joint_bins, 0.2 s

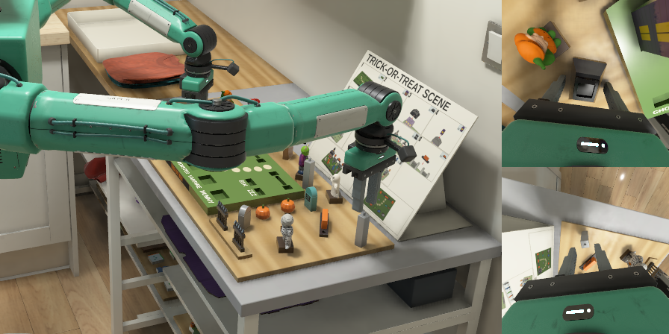R joints 91 21 -96 52 -85 86 -96, 781 -194 913, 0 0 -100, -79 -61 0, 36. L joints 102 70 -120 109 88 -71 12, 513 419 830, 0 0 -100, -44 -90 0, 76. Torso joints 582. Base. Camera 294 -1576 1709, 16 88 -45, 99 -16 5

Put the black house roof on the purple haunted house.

128 128 128 128 128 128 128 83 127 128 128 127 127 129 128 175 128 128 128 128
